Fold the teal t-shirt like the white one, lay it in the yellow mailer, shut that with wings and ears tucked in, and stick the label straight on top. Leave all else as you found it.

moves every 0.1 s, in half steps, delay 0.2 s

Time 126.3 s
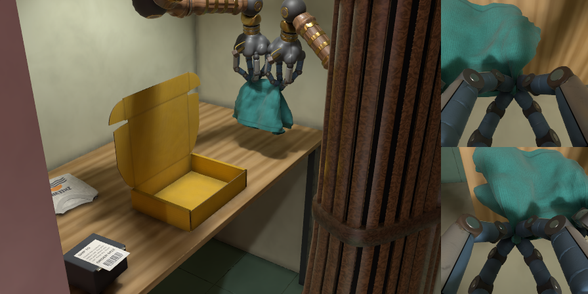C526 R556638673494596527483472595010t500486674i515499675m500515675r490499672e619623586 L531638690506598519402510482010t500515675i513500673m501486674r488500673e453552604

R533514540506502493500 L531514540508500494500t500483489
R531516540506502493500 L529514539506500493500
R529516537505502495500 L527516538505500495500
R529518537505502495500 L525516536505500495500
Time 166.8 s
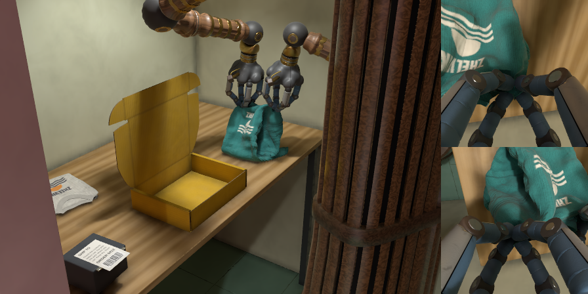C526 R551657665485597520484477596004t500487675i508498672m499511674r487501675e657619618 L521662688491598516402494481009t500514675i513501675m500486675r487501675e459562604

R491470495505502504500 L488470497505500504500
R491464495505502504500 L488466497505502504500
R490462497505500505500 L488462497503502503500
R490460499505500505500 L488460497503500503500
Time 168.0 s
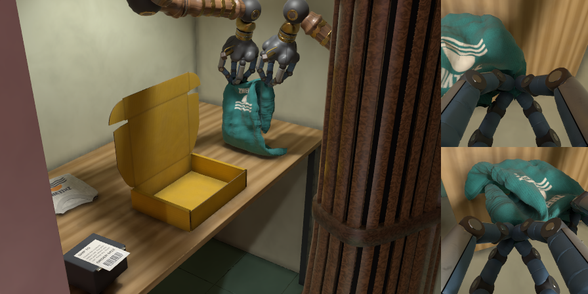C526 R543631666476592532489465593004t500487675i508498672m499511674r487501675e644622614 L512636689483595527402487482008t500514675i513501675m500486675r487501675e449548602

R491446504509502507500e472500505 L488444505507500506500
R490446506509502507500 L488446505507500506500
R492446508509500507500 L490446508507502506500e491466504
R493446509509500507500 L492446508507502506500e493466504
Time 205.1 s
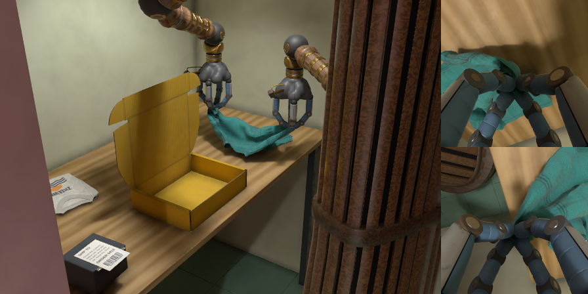C526 R563670650500600500508500600007t500486675i513499673m500513673r487499673e608616557 L494668695500600501406499534009t500515674i512501673m500487673r487500673e457553608

Re451476482
Re451476482
Re448472484
Re446470485 L502498499
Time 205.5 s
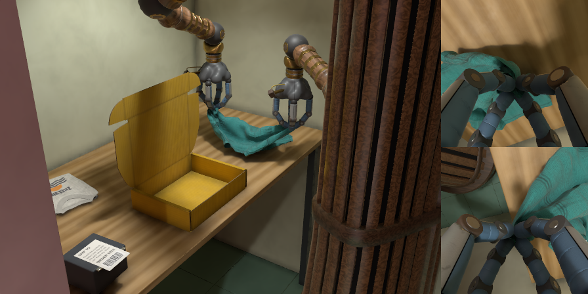C526 R563670650500600499508501600007t500486675i513499673m500513673r487499673e597611552 L494668695500600501406499534009t500515674i512501673m500487673r487500673e457553608

Re445468487
Re447468490
Re446466491
Re450468493 L502498499
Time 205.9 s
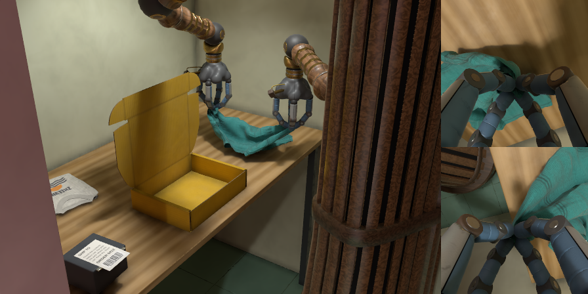C526 R563670650499600499508501600007t500486675i513499673m500513673r487499673e586604548 L494668695500600501406499534009t500515674i512501673m500487673r487500673e457553608

R504502495 L500500500500502500500
R507504491 L498504501500506500500
R507506489 L495506503500508500500
R509506490 L495506503500510500500
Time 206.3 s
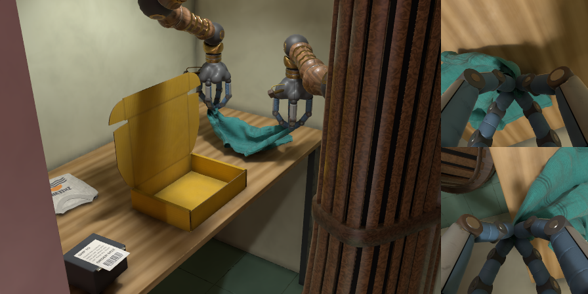C526 R563670649500600500508500600007t500486675i513499673m500513673r487499673e580599546 L493669695500600501406500535009t500515674i512501673m500487673r487500673e457554608

R509506490 L493506502500512500500
R508508488e498494493 L491506504500512500500
R508508486e490488491 L491506504500510500500
R510508486e484484491 L493508504500510500500
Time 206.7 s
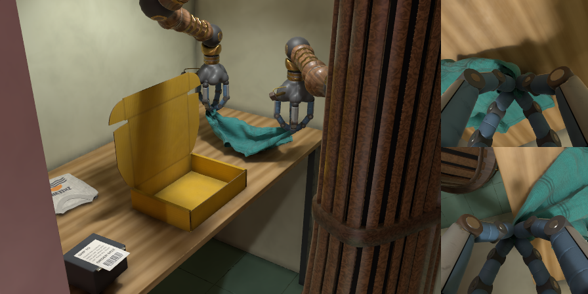C526 R564671647500600500508500600007t500486675i513499673m500513673r487499673e581599544 L492670696500600500409500541009t500515674i512501673m500487673r487500673e458554608

R510508488e481482493 L493508504500512500500
R510508488e481482495 L493506504499512502500
R508508488e481482495 L491506504499510502500
R509508490501500498500e481484495 L493506502500510500500
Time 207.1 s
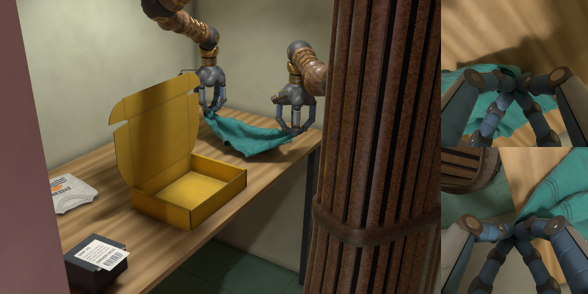C526 R565674644500600500508500600007t500486675i513499673m500513673r487499673e577594541 L489673697500600500413500550009t500515674i512501673m500487673r487500673e459555609

R507506491e480484497 L495504503500508500500
R507504491e482484499 L498504501500506500500
Re487490503
L502498499502502501500
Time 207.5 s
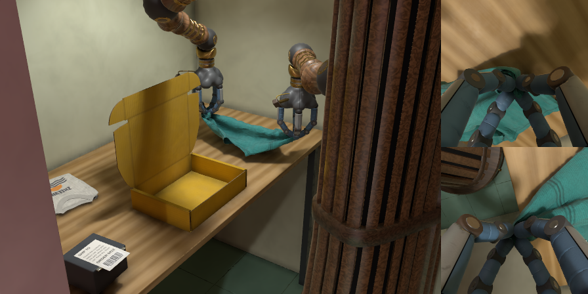C526 R566675643500600500507500600007t500486675i513499673m500513673r487499673e574591539 L487674698500600499416501555009t500515674i512501673m500487673r487500673e460556609

hold
hold
hold
hold
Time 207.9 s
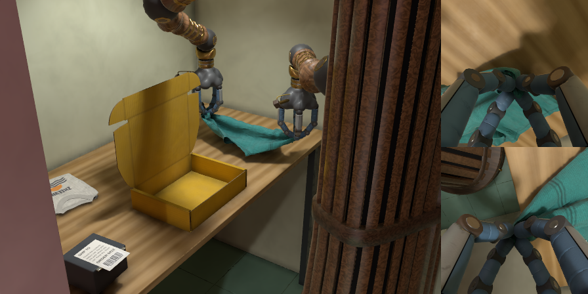C526 R567676642500600500508500600007t500486675i513499673m500513673r487499673e573590539 L487674698500600500417500556009t500515674i512501673m500487673r487500673e460556609

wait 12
R500502500 L498502499
R496504499 L494504500
R494506498 L491506502499500502500
R494508498 L491506502
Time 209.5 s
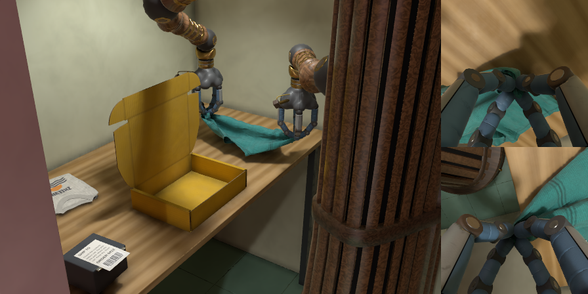C526 R566676642500600500508500600007t500486675i513499673m500513673r487499673e573590539 L486675698500600500417500556009t500515674i512501673m500487673r487500673e460557609

R496508499 L491506502
R494508498 L489508501501500502500
R492510498 L487508501
R492510498 L487510501501500502500
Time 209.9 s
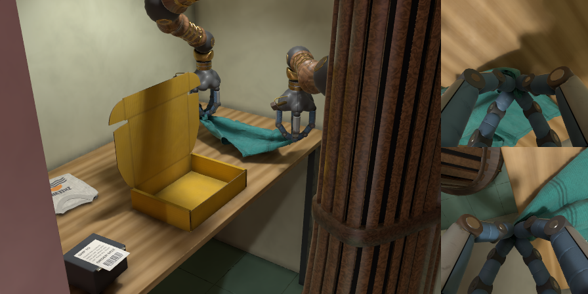C526 R564678642501600500508500600007t500486675i513499673m500513673r487499673e573590540 L483677699500600500417500556009t500515674i512501673m500487673r487500673e461558609

R492510498 L487510503
R492512498 L487510503501500502500
R492512500 L485510502503500503500
R490512499501500502500 L483510502
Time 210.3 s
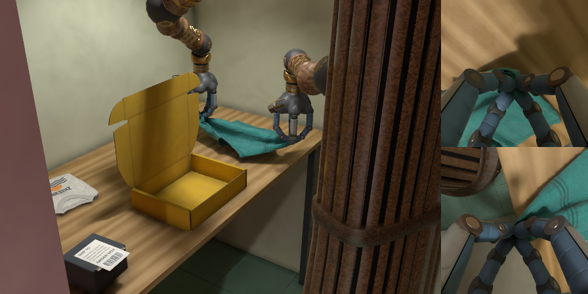C526 R562680642501600500508500600007t500486675i513499673m500513673r487499673e573590540 L480680699498600500417498556009t500515674i512501673m500487673r487500673e462559609

R490510497 L483510502501500502500
R492510498 L487510503
R492512498 L485512502501500502500
R492512500 L485510502
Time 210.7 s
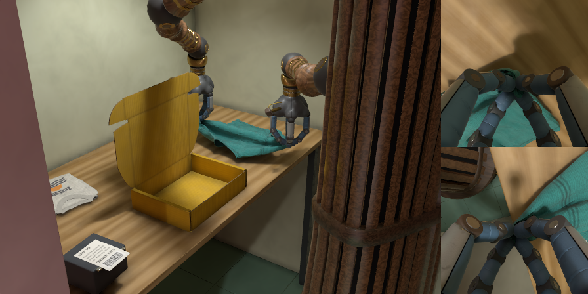C526 R559683642500600500508500600007t500486675i513499673m500513673r487499673e573591540 L476682700497600502417497556009t500515674i512501673m500487673r487500673e464561609

R492510500 L485510502501500502500
R492510498 L487510503501500502500
R492510498 L489510501501500502500
R492510498 L491508502501500502500e512502510
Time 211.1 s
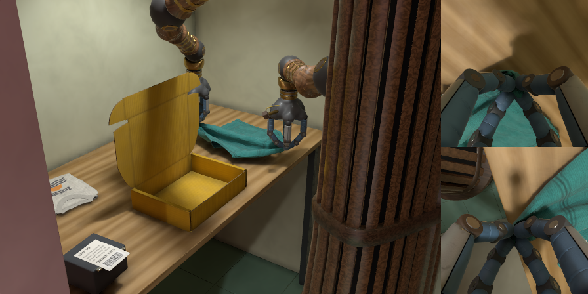C526 R557686642500600500508500600007t500486675i513499673m500513673r487499673e573591541 L473685701496600502417496556009t500515674i512501673m500487673r488500673e465562609

R494508498 L489506501501500502500e512502510
R496508499 L489504501501500502500
R496506499 L492506500
R496504499 L494506500
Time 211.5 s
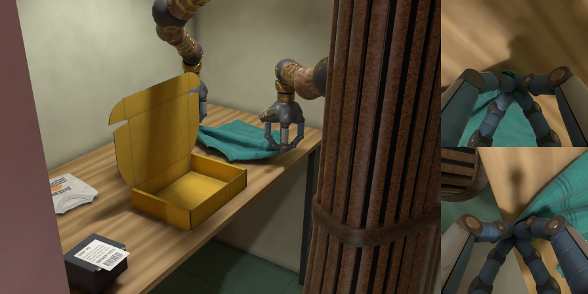C526 R555688642500600500508500600007t500486675i513499673m500513673r487499673e573592542 L469687702495600503417494556009t500515674i512501673m500487673r488500673e466563610

R500502500
hold
hold
hold
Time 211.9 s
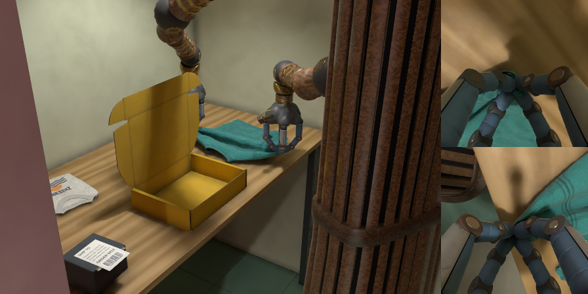C526 R554689642500600500508500600007t500486675i513499673m500513673r487499673e573592542 L468689702495600503417494556009t500515674i512501673m500487673r488500673e467564611

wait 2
R499498496 L499496496
R498498491 L498496491
R497500489 L497498489
R495500488 L495498488
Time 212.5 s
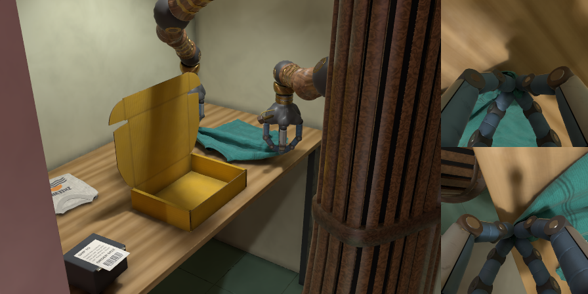C526 R554689641500600500508500600007t500486675i513499673m500513673r487499673e573591541 L467689701494600503417494556009t500515674i512501673m500487673r488500673e466563610

R495498488 L495498486
R495498486 L494498486
R494500486 L494498486
R494500486 L494498486
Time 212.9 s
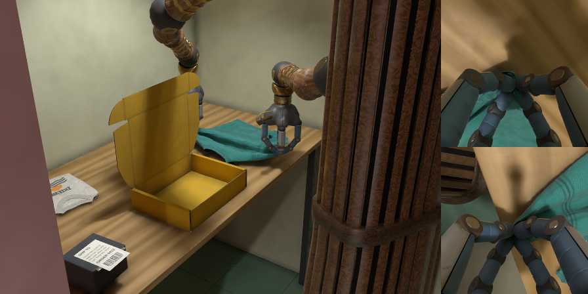C526 R552689639500600500508500600007t500486675i513499673m500513673r487499673e573590540 L466689699494600503417493556009t500515674i512501673m500487673r488500673e464563608

R494500486 L494498486
R494500486e490490499 L493498488
R494500486e482484499 L493498488499500498500
R495500486498500499500e477480500 L494500486
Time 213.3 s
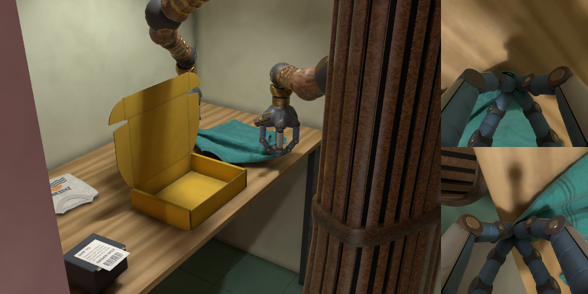C526 R550690636500600500508500600007t500486675i513499673m500513673r487499673e572589538 L464689696494600503417493556009t500515674i512501673m500487673r488500673e461563605

R496502484e477480500 L494500486
R495502486e478478498 L493500488
R495502486e478478498 L493500488
R497502487e480480499 L493500488
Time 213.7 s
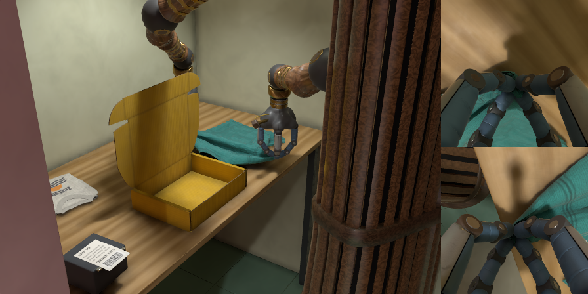C526 R548690633500600500508501600007t500486675i513499673m500513673r487499673e568584537 L462690694496600503417495556009t500515674i512501673m500487673r488500673e459564603

R497504487e488486499 L495502488500502500500
R497506489 L494506490
R497508489 L494508490
R499510489 L494508490
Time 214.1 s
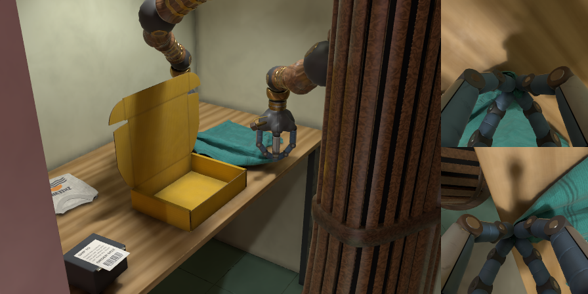C526 R547691630500600500508500600007t500486675i513499673m500513673r487499673e566581536 L460691691496600503418495557009t500515674i512501673m500487673r488500673e458564601

R499510489e491494502 L494508492500500500500
R498510491e484488506 L494510492
R498510491e488492505 L496508493
R500510492 L495508495500500500500
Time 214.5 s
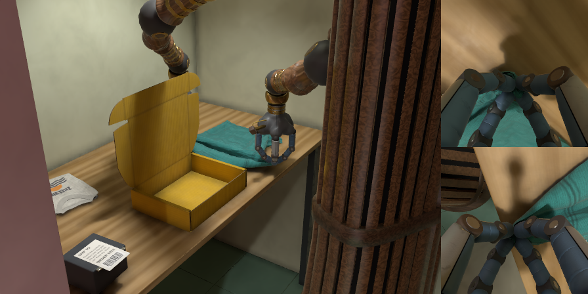C526 R546694628500600500508500600007t500486675i513499673m500513673r487499673e565580535 L458693690496600502418495557009t500515674i512501673m500487673r488500673e458566600

R502508494 L497508495
R502506494 L499504496
R501504496 L501500496500500500500
hold
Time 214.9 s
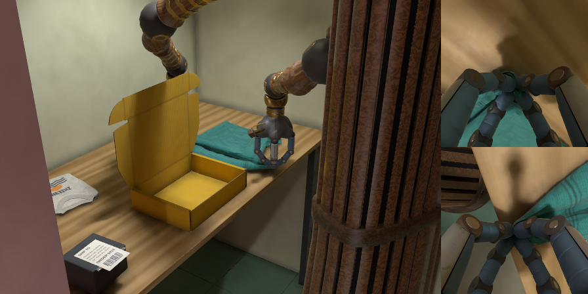C526 R545696627500600500508500600007t500486675i513499673m500513673r487499673e565580535 L457695689496600502418496557009t500515674i512501673m500487673r488500673e458567600

hold
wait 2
R505502497 L502502501
R507506498t500516489i476501483m500477484 L499506502
R506506500t500516490i477501484m500478485r523501484 L500506500
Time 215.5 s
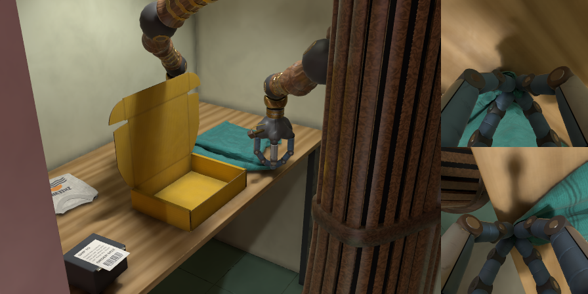C526 R545696627500600500508500600007t500486675i513499673m500513673r487499673e565580535 L457696689497600502418496557009t500515674i512501673m500487673r488500673e458567600

R504506499t500515491i478501485m500478486r522501485 L502504501i477499484m500523484
R502506499t500510494i485501490m500485491r515501490 L502504499t500489494i485499490m500516490r516500490
R502504499t500498500i500501500m500500501r500501500 L502504499t500502500i501499500m500500501r499500500
R502502499t500488503i513501504m500514505r487501504 L502502499t500511504i514499505m500487505r486500505
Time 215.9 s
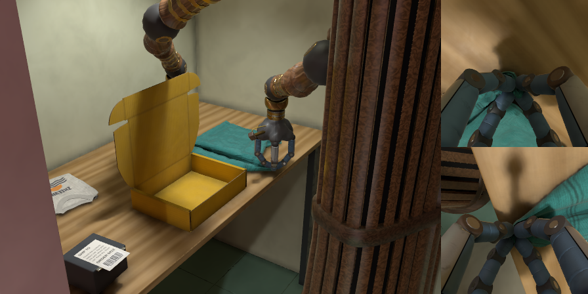C526 R546698627500600500508500600008t500486675i513499674m500513673r487499674e565581536 L457698689497600502418496556009t500515675i512501673m500487673r487500673e460569601

Rt500486504i515501505m500516506r485501505 Lt500513504i516499506m500485506r484500506
Rt500488504i516501505m500516505r484501505 Lt500511504i516499506m500485506r485500506
Rt500496501i507500502m500507502r493500502 Lt500504501i507500502m500493502r493500502
Ri502500501m500501500r498500501 Li502500500m500498500r499500500
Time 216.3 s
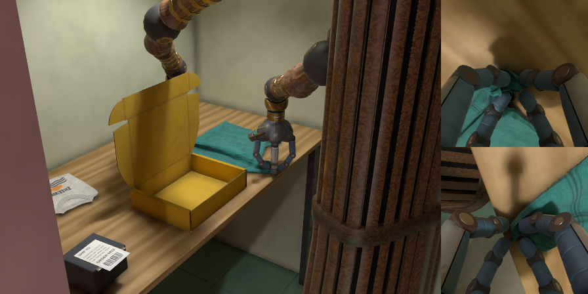C526 R546699627500600499508501600031t500474678i524500678m500525678r476500678e565581536 L456698689497600502418496557031t500526678i524500678m500476678r475500678e461569601

Rt500498500i502500500m500502500r498500500 Lt500502500i502500500m500498500r498500500
Rt500496500i503500500m500503500r497500500 Lt500504500i503500500m500497500r497500500
Rm500503500
Lt500502500
Rt500498500i503500500m500502500r497500500 Lt500502500i503500500m500497500r497500500
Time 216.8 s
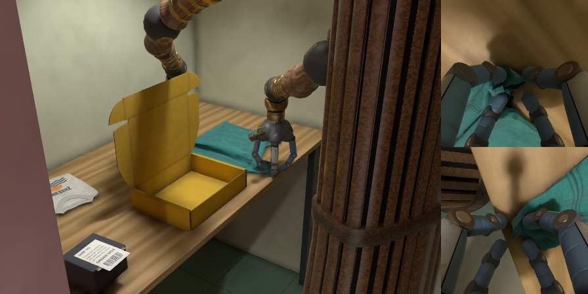C526 R546698627500600500508500600041t500470679i530500679m500530679r470500679e565581536 L457698689497600502418496557040t500530679i530500679m500470679r470500679e461569601

Rt500496500i504500500m500504500r496500500 Lt500504500i505500500m500495500r495500500
hold
hold
Rt500498500i503500500m500503500r497500500 Lt500502500i503500500m500497500r498500500
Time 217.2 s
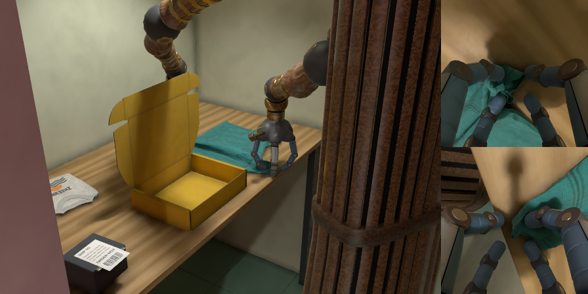C526 R546698627500600500508500600048t500466679i534500679m500534679r466500679e565581536 L457698689497600502418496557048t500534679i534500679m500466679r466500679e461569601

Rt500496500i505500500m500505500r495500500 Lt500504500i505500500m500495500r496500500
Rr496500500 Li504500500
hold
hold
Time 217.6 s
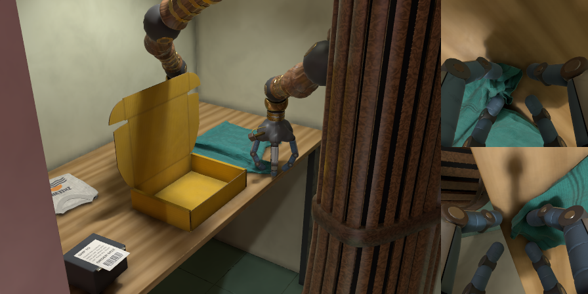C526 R546698627500600500508500600058t500461679i539500679m500539679r461500679e565581536 L457698689497600502418496557058t500539679i539500679m500461679r462500679e461569601

hold
R502488499t500503500i497500500m500497500r503500500 L502488499500498500500t500497500i497500500m500503500r503500500e500492506
R502478501t500505500i495500500m500494500r505500500 L504476499500496500500t500495500i495500500m500505500r505500500
R502470501i495500500r505500500 L504468501500494500500t500495500
R504468501t500503499i495500498m500495498r505500498 L504468501500494500500t500497499i496500499m500504499r504500499
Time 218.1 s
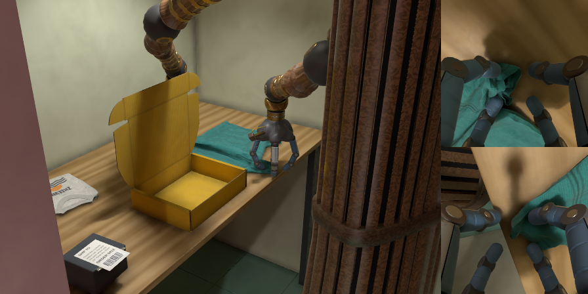C526 R546697627500600500508500600057t500462679i539500679m500539679r462500679e565580535 L457697689497600502417496556057t500538679i538500679m500461679r462500679e459567601

R504466501t500510496i485500494m500485494r515500494e475472501 L506466502498494499500t500490496i486500494m500514494r514500494
R503466503t500503499i495500498m500495498r505500498e470470502 L508462502499492498500t500498499i496500499m500503499r503500499
R501464504t500507497i490500496m500489496r510500496e481478501 L507460504501492498500t500494498i491500497m500509497r509500497
R502464507t500495503i507500504m500507504r493500504e487486501 L508460502500492500500t500505502i506500503m500494503r494500503
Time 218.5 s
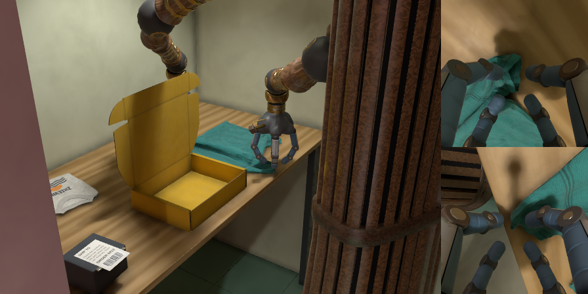C526 R546691627500600500507500600044t500467677i532500677m500531677r469500677e563577534 L457691689497600502415496552045t500532678i532500678m500468677r468500677e457564600

R502464507m500507503e491490502 L512458501498490499500t500504502
R504468509e504506501 L514458502499490498500
R505468514i503500501m500504501r496500501e507512504 L516458502499492498500
R503470518e511520507 L516458502500492500500
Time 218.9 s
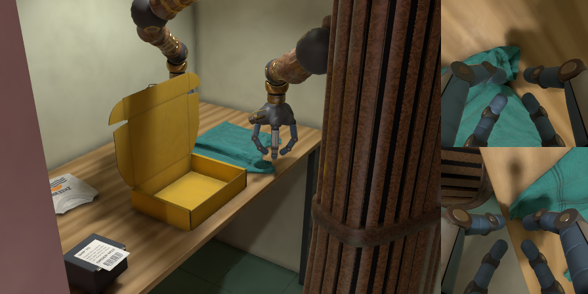C526 R546682629500600500508500600044t500467679i532500679m500531678r469500679e561573533 L459682690498600501411497545045t500533678i532500678m500468678r468500678e452558599

R500470521e518530511 L518456501500490500500
R501470527e522540517 L521458498499490498500
R502472532e523544523 L523458498499490498500
R503474534e523546529 L526462497498490499500
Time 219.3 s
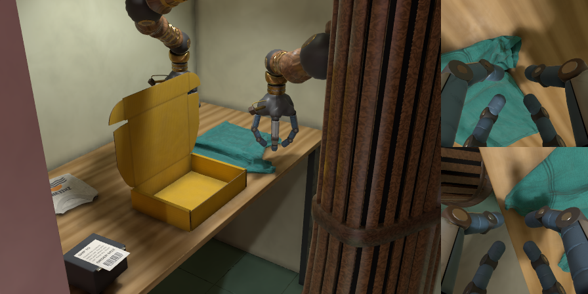C526 R546677632500600500508500600047t500466679i533500679m500533679r466500679e564577534 L462674691498600501408498540048t500534679i533500678m500467678r467500678e449555598

R503476536e518542534 L528464497498492499500
R502478538e503528536 L528464495498492499500
R502482538 L528466495501492498500
R500484537 L528470495501492498500
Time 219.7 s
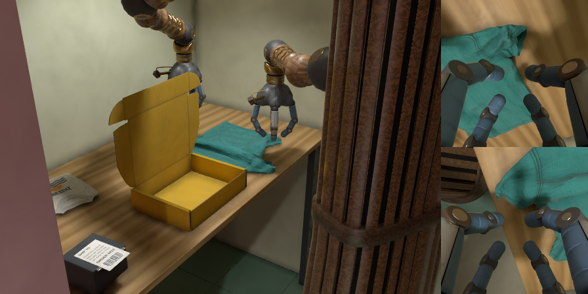C526 R546670641500600500508500600048t500466679i533500679m500533679r466500679e569587541 L468665690499600500406499533048t500534679i533500678m500467678r467500678e446550598

R503486536502500501500 L526472495498494499500e499488504
R503486534 L526474497498494499500e500484508
R502490530 L523476498501494498500
R503492526 L519480497
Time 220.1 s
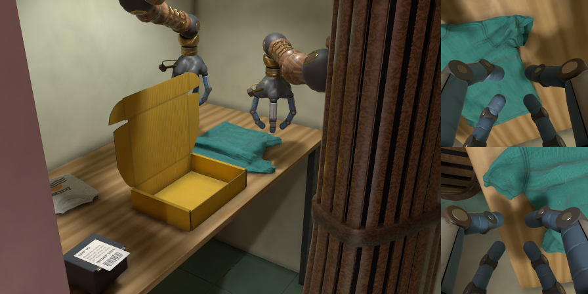C526 R546667648500600500508500600048t500466679i533500679m500533679r466500679e566588546 L472659689499600500404499528048t500534679i533500678m500467678r467500678e445547597

R502494515 L513488497498498499500
hold
hold
hold
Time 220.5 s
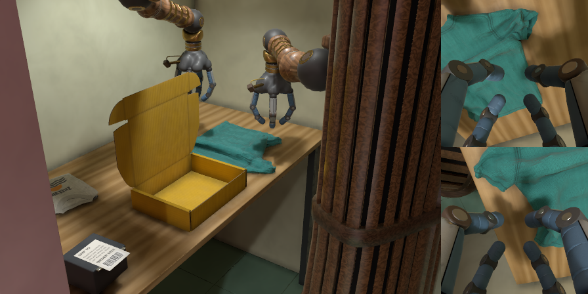C526 R546666654500600500508500600048t500466679i533500679m500533679r466500679e564589551 L476655689500600500403500525048t500534679i533500678m500467678r467500678e445545598

hold
R502500499
R504502499500502500500
R505502497e507508506
R505504495500504500500e513514506
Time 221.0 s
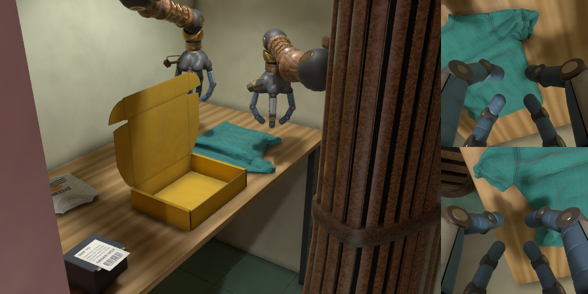C526 R546666654500600500508500600048t500466679i533500679m500533679r466500679e564589551 L476656689500600500403500525048t500534679i533500678m500467678r467500678e445545598

R505506495500504500500e517516507
R507506496500506500500e516518509
R505508495498506501500e520520510
R507510496498506501500e524524511
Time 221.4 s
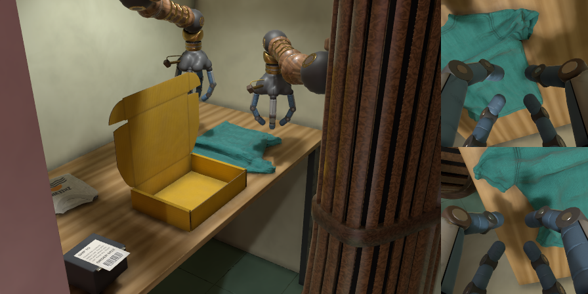C526 R546667653501600500511500599048t500466679i533500679m500533679r466500679e568593551 L476656689500600500403500525048t500534679i533500678m500467678r467500678e445545598

R510510494498508499500e528526510 L502498499
R510512494498508499500e530530510
R510512494500508500500e534530513
R510512494498510499500e538532514
